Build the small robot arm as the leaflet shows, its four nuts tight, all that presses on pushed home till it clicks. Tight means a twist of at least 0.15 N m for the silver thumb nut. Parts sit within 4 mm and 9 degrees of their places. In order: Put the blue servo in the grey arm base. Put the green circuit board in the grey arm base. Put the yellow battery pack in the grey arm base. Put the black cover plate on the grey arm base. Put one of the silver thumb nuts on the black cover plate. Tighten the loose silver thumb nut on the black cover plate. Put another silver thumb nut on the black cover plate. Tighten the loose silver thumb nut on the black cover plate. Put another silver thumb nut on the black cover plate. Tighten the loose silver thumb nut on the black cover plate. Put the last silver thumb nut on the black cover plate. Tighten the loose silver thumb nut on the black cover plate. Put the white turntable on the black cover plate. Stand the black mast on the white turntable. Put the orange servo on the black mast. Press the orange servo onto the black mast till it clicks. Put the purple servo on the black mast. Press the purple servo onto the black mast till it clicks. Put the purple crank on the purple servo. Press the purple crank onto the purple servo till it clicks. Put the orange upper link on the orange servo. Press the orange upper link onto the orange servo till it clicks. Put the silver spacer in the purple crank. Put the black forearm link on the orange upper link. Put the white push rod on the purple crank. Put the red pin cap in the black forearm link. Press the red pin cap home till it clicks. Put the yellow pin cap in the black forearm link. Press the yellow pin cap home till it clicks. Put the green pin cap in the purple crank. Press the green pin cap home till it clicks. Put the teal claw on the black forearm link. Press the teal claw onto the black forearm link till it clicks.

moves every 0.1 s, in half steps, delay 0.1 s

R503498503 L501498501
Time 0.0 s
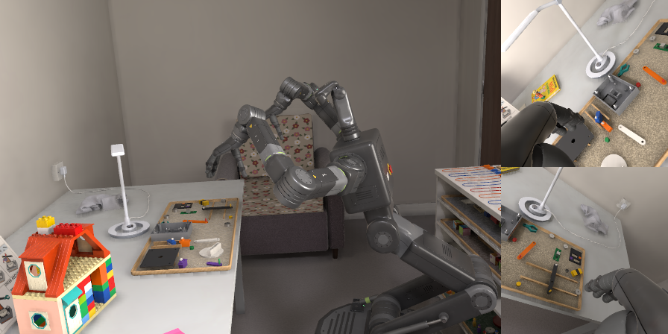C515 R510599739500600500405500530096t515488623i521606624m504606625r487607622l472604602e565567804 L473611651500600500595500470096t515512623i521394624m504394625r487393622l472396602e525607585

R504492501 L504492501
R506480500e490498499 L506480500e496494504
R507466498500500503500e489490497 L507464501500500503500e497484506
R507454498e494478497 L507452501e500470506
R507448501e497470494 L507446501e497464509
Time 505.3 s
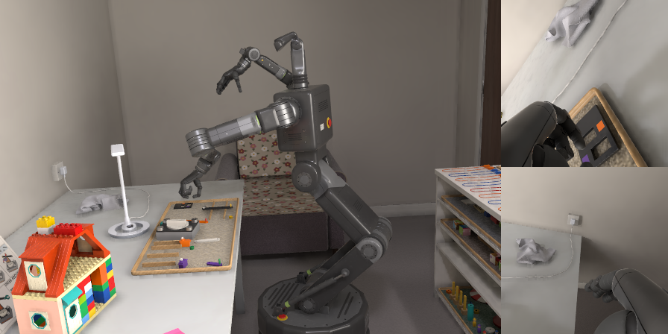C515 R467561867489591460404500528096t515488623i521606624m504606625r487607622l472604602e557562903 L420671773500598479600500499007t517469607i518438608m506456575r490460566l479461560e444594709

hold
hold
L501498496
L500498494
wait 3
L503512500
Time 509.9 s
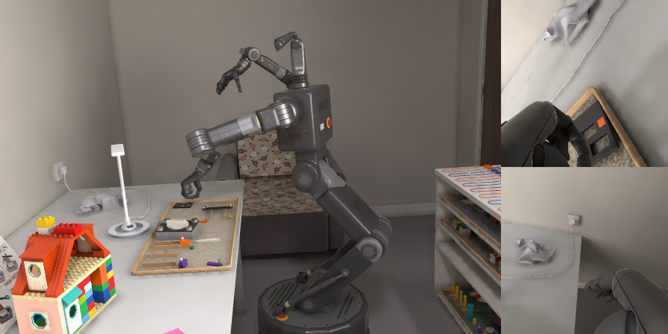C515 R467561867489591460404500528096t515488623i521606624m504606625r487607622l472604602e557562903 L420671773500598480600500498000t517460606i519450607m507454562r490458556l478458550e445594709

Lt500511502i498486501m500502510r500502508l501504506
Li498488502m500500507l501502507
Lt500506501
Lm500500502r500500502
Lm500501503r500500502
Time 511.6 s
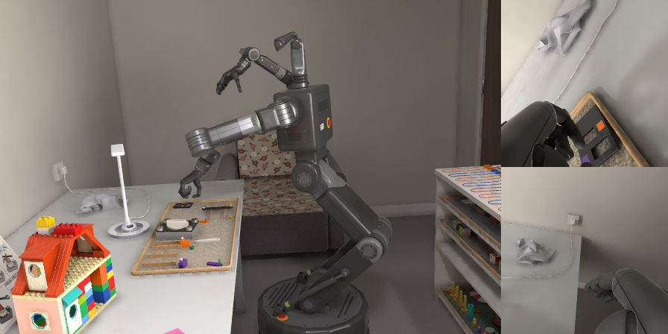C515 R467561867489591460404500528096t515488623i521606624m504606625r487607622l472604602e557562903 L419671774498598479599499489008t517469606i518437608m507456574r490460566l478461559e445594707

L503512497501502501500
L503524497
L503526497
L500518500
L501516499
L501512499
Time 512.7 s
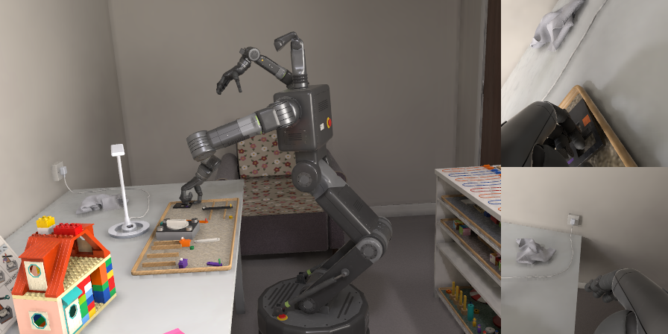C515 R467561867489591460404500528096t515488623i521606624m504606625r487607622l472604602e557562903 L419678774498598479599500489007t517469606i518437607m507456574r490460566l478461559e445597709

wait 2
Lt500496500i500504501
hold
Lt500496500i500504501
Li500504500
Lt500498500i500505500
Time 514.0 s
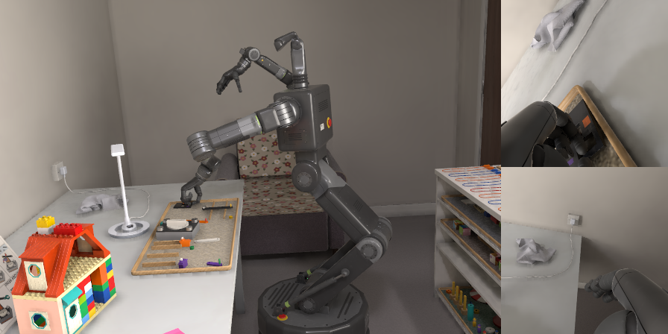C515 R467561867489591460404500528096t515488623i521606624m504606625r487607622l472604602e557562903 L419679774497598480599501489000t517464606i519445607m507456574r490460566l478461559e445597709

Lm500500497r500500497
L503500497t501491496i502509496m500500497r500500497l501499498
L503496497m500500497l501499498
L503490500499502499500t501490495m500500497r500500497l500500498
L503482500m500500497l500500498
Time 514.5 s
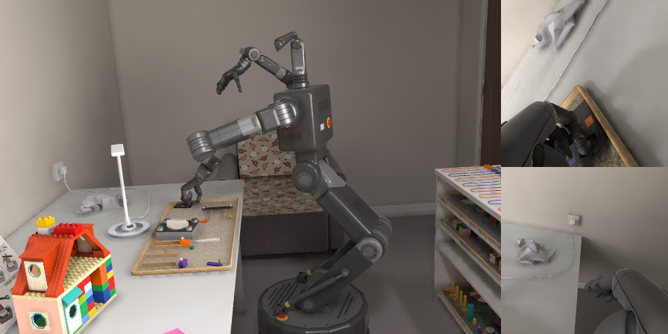C515 R467561867489591460404500528096t515488623i521606624m504606625r487607622l472604602e557562903 L419678774497598480599501489000t518464606i521446608m507456570r490460561l479460555e445597708

L503476500i499509494m500500497r500499497l500500498
L501474499
L501478499m500500497r500499498l500499498
hold
hold
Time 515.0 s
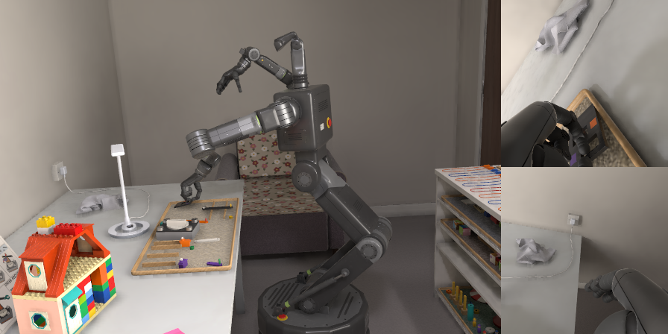C515 R467561867489591460404500528096t515488623i521606624m504606625r487607622l472604602e557562903 L419673774497598479599500488000t518463606i521446609m507456565r490459557l479460552e445595707

Lm500499499r500499499l500499499
hold
hold
Lt502492496r499498499
hold
L501498501
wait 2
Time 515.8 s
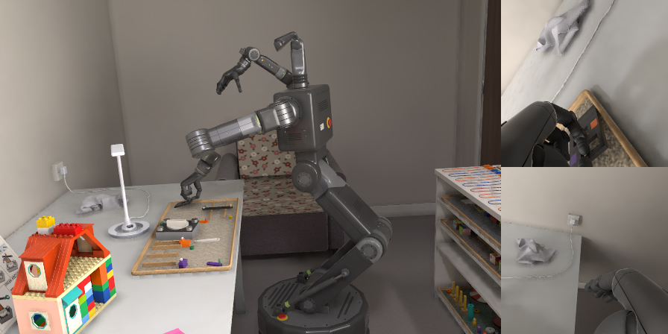C515 R467561867489591460404500528096t515488623i521606624m504606625r487607622l472604602e557562903 L419673774497598479599500488000t518463606i521446609m507455563r490457555l478458551e445595707

hold
L500480497496502499500
L500460492491506495500
L498440479484512490500e493454487
L498432459477516486500t502496499i499508494e494444480
L496430444471518484500t502497499i499507494
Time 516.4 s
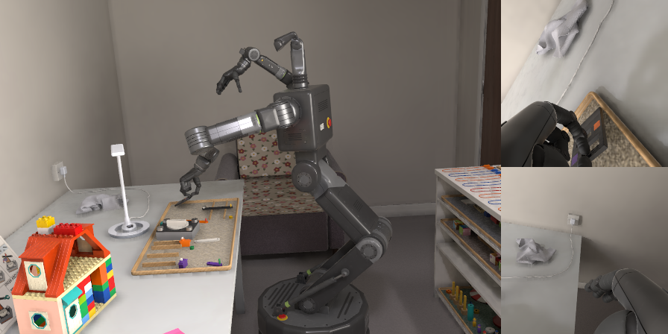C515 R467561867489591460404500528096t515488623i521606624m504606625r487607622l472604602e557562903 L419667772500596473599496484000t517463605i521446609m507455563r490457555l478458551e444590706

L494438434471518481500t500496499i499505498
L495446429473518479500t499496499i500502500
L495452429474518481500t500495498i501504499
L499470455481512488500t501494497i501506497
L501488482t501493496i501507496
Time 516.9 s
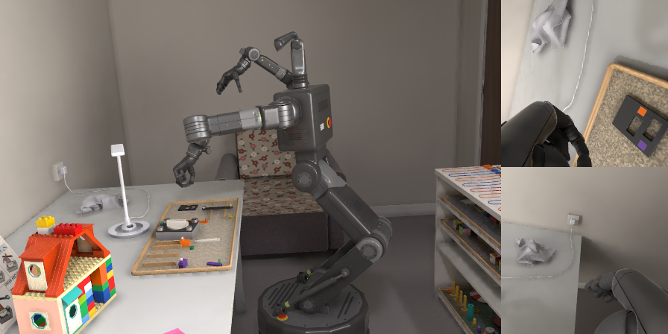C515 R467561867489591460404500528096t515488623i521606624m504606625r487607622l472604602e557562903 L418651755508586450593476472000t518460605i519449607m507455563r490457555l478458551e445578697

Lt501491496i501507496
Li501507496
L503500500503498500500t500495497i499504497m500499499
L506508506510494504500t500503500i499496499m500500503r500501502l500501501
L510516512520488508500t500516501i498481501m500502507r501503504l501501503
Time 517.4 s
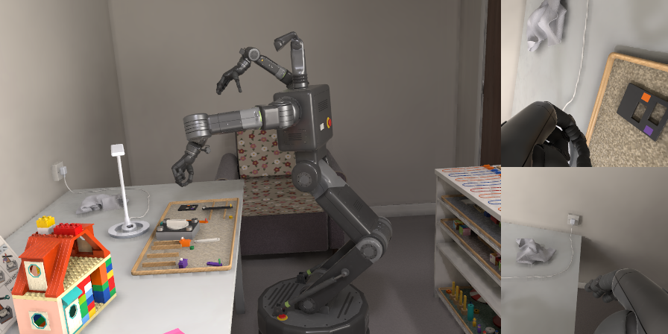C515 R467561867489591460404500528096t515488623i521606624m504606625r487607622l472604602e557562903 L418650753509584447592472471000t517460606i520450607m507455562r490457555l478458551e445577696

L512520517527482509500t499521501i497475501m500501507r500503510l501502505
L513520518531482511500t499516500i497480501m499500506
L515520519531482511500t499509500m499500506l500501503
L516522518531482511500
L516528521534484511500m500500502l500500502
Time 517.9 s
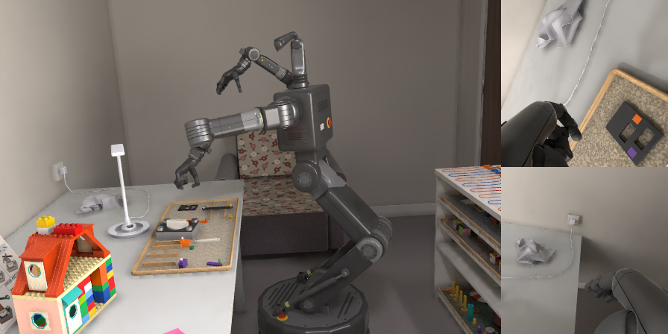C515 R467561867489591460404500528096t515488623i521606624m504606625r487607622l472604602e557562903 L420655758508595469597485479025t516480606i516424608m506456572r490460565l478461556e447582692

L513536521534486511500t501500500i500501500
L509548517531488511500t500499500l501500502
L506554511527490509500e511534491
L503550506517494505500
L501536501509498503500l500500501
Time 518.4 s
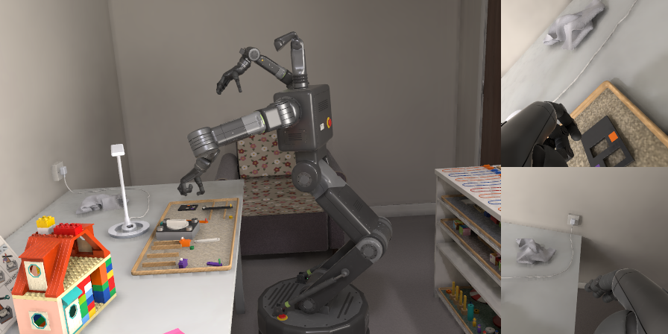C515 R467561867489591460404500528096t515488623i521606624m504606625r487607622l472604602e557562903 L423666764501600496599498489026t516481607i516425608m506456574r490460566l479461559e450591688

L501520499
hold
hold
L501510499500498503500
L503520500
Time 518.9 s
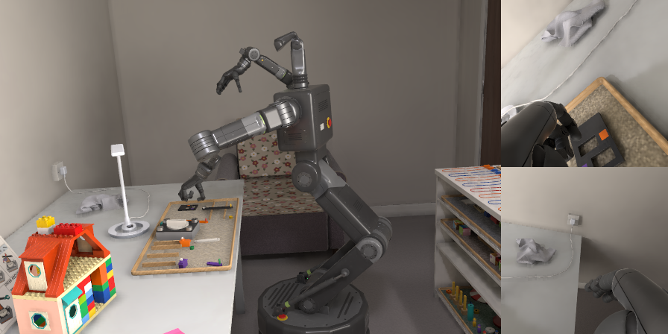C515 R467561867489591460404500528096t515488623i521606624m504606625r487607622l472604602e557562903 L423671764500600500599500490025t516481607i516425608m506456574r490460566l478461559e451593688

L503524500
L500516500
L501514499
L501514499
L501510499
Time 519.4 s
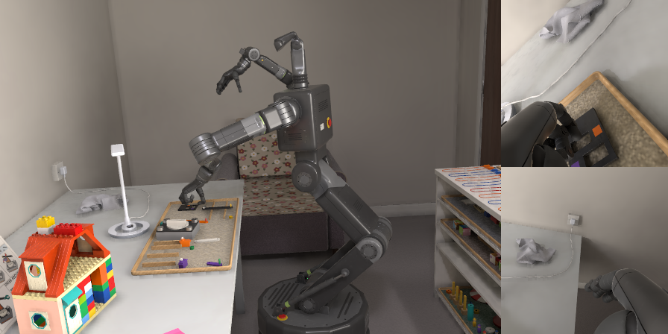C515 R467561867489591460404500528096t515488623i521606624m504606625r487607622l472604602e557562903 L423676765499600500600501491025t516481607i516425608m506456574r490460566l478461559e451596689

L500506500
L500504500
L501504499
L501502499
hold
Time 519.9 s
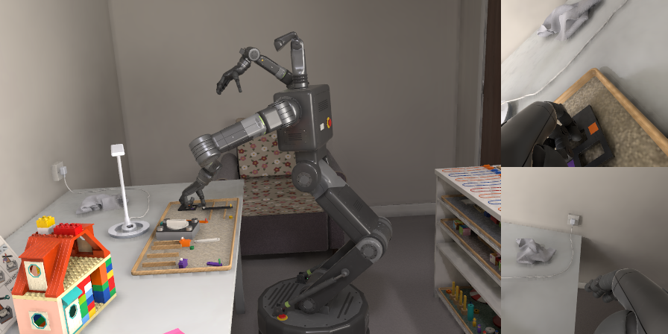C515 R467561867489591460404500528096t515488623i521606624m504606625r487607622l472604602e557562903 L423679765499600500600501491025t516481607i516425608m506456574r490460566l478461559e451598690

L501500499
hold
Li500499500
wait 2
Lt501496500i500504501
hold
Lt501496500i501505500
Li501505500
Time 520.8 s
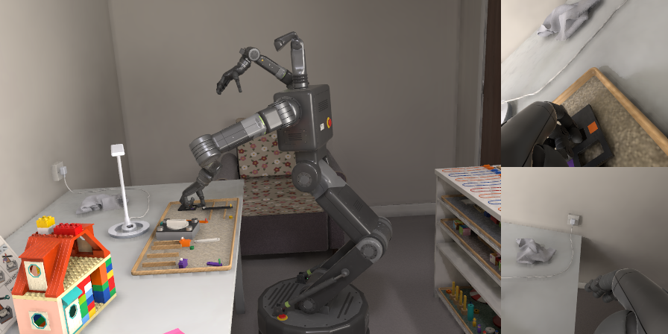C515 R467561867489591460404500528096t515488623i521606624m504606625r487607622l472604602e557562903 L423679765499600500600501491020t517478607i517428608m506456574r490460566l478461559e451598690

Li500505500
Lt500498500i499500500
Lt500501500i500501500
Lt500498498i501504498m500500499r500500499l501500499
L501496499t500498499i501505498m500500497r500499498l501500498
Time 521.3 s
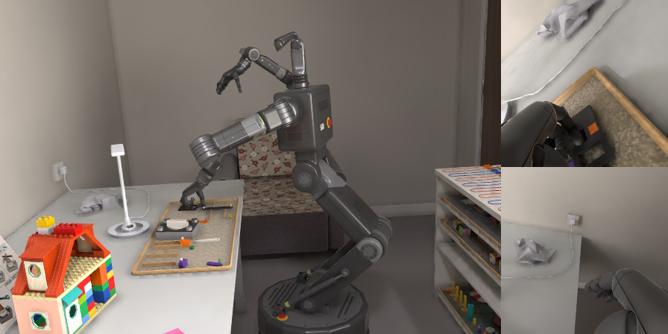C515 R467561867489591460404500528096t515488623i521606624m504606625r487607622l472604602e557562903 L423679765499600500600501491018t517476607i517431608m506456574r490460566l478461559e451598690

L501492499t500496499r500500497l500500497
L501484499i500505499m500500497r500500497
L500478500t500495498i501506498m500500497r500500497l500499498
L500476500t500494498i501507498m500500497l501499498e496484499
L501474499t500493498i501508497m500500497r500499498l501499498
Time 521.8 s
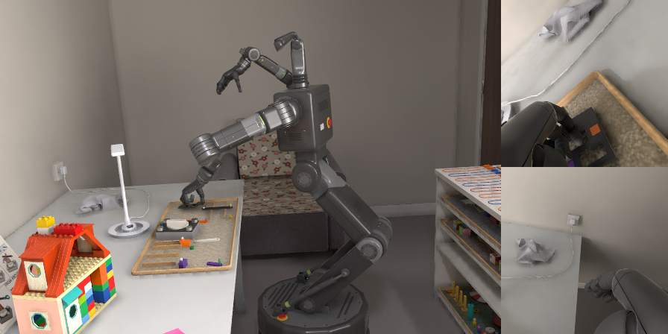C515 R467561867489591460404500528096t515488623i521606624m504606625r487607622l472604602e557562903 L423676765499600500600501491017t517476607i517432608m506456569r490460562l478460556e451597689

L501480499
L501488499t501492497i502509496m500500497r500499498l500499498
hold
Lt501491496i502510495m500499498r500499497l500500498
hold
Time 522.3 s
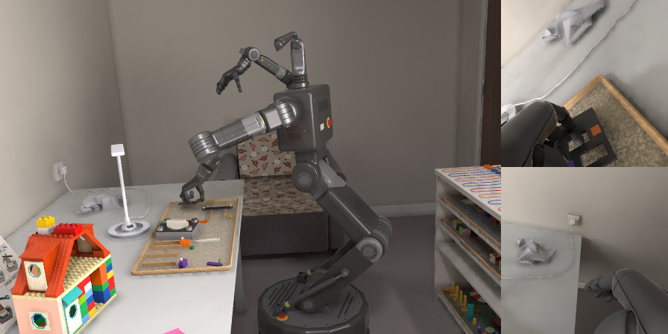C515 R467561867489591460404500528096t515488623i521606624m504606625r487607622l472604602e557562903 L423673765499600500600501491017t517476607i518432608m506456565r490459559l478459553e450594689

L500496500500502500500t500490496i501511495m500499498r500499498l500500498
L500490500497506500500
L501482499492510500500
L501478499484518499500
L500478497479526499500
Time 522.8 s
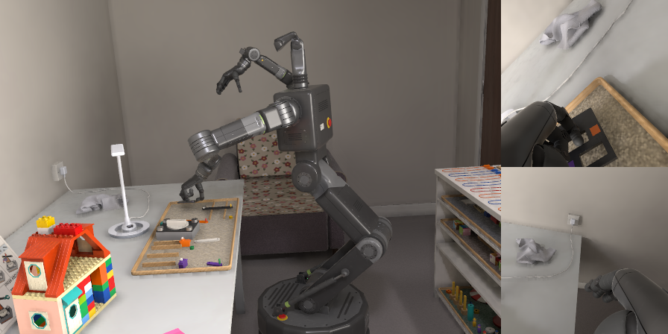C515 R467561867489591460404500528096t515488623i521606624m504606625r487607622l472604602e557562903 L423671764499600497599500487017t518476607i517432608m506455563r490458557l478459551e450593689

L496476493477530498500r500499499l500499500
L494476489474530495500
L491476483474526492500
L490476479476526491500e493464504
L487476473476526488500
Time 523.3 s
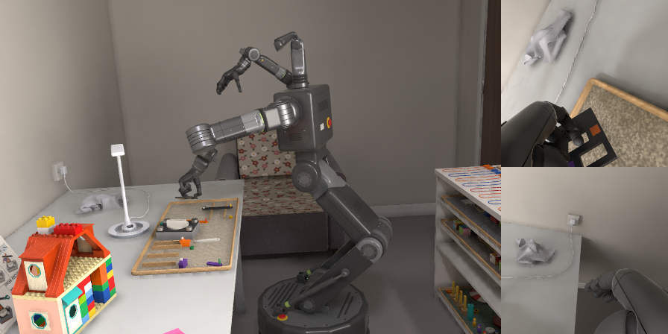C515 R467561867489591460404500528096t515488623i521606624m504606625r487607622l472604602e557562903 L421665761500597475592490463017t518476607i517432608m506455563r490457556l478458551e448587690

L485476469474524486500
L485476466473522485500
L484476465474522484500
L484476462474522481500
L483478459474520481500
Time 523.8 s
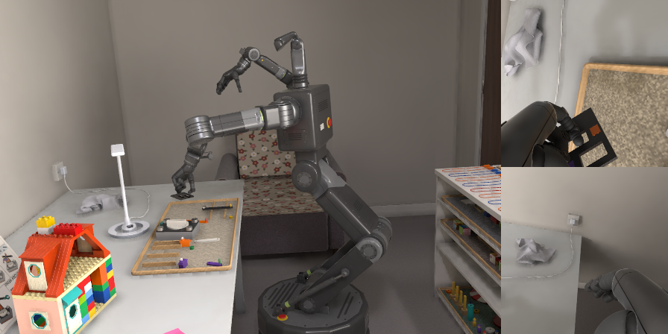C515 R467561867489591460404500528096t515488623i521606624m504606625r487607622l472604602e557562903 L417659752504588453580469449017t518476607i517432608m506455563r490457556l478458551e447579690

L483478457474520481500
L483478454474520478500
L486476451474518478500
L487476449474518478500e497482506
L489476448475518477500e499478504
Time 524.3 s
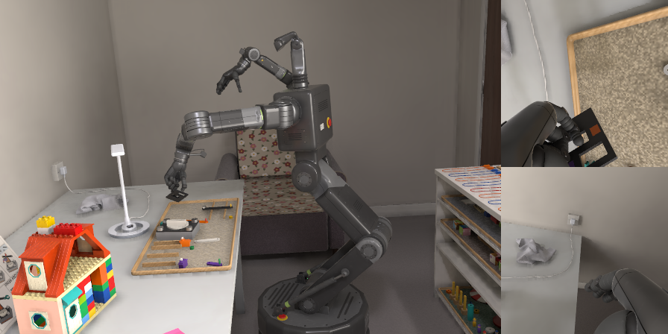C515 R467561867489591460404500528096t515488623i521606624m504606625r487607622l472604602e557562903 L413654740510573433563443447017t518476607i517432608m506455563r490457556l478458551e447575691

L490476446475516477500
L492474445475516477500
L493474441474516475500
L497472436474516475500
L501472435474516475500
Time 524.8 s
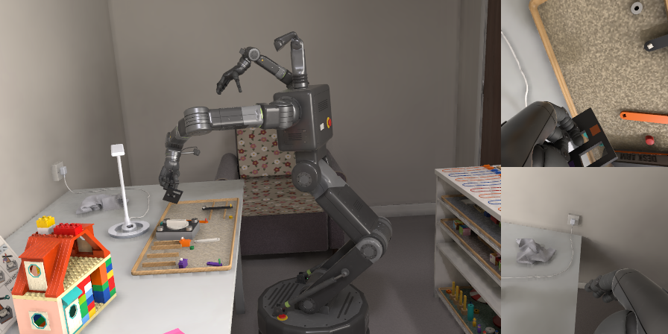C515 R467561867489591460404500528096t515488623i521606624m504606625r487607622l472604602e557562903 L410647725512554417540420455017t518476607i517432608m506455563r490457556l478458551e447571691

L504472432474514475500
L507472426474514475500
L514472419474514475500
L518474415473512477500e511490477
L523480409471512478500e512488476
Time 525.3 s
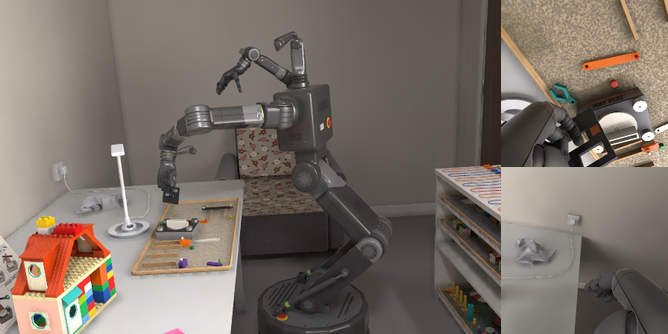C515 R467561867489591460404500528096t515488623i521606624m504606625r487607622l472604602e557562903 L411640708510533406519407469017t518476607i517432608m506455563r490457556l478458551e448569688

L525490407470510480500
L526508417470508482500t498490496i502511496
L522528433470506485500
L515536461479502493500
L507536484489500497500
